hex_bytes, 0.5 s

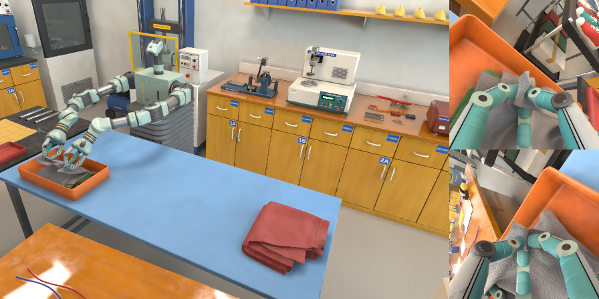R -836 833 1300, -23 56 -79, 22 82 52, 5, tips 0 -6 145, 9 8 146, -13 6 145. L -704 834 1235, -48 57 -67, -49 -80 -33, 6, tips 0 6 146, 9 -9 146, -12 -7 142. Base. Camera 940, 3 50 87, 100 -5 0

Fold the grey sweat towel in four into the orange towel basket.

80D83987381A8097E8BE98008008008008008008008008007F679D8787E07FF7F4C20800800800800800800800800800800800800
